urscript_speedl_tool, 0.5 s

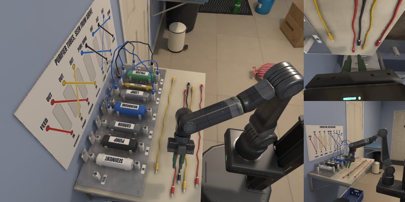R 109 903 336, -11 80 -59, 99 7 -9, 18. Base. Camera 999, 0 79 61, 100 0 0

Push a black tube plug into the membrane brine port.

speedl(in_tool([0.022, 0.035, 0.078, 0.00, -0.24, 0.19]), a=5)
rq_move(213)
set_base([0.000, 0.000, 0.000])
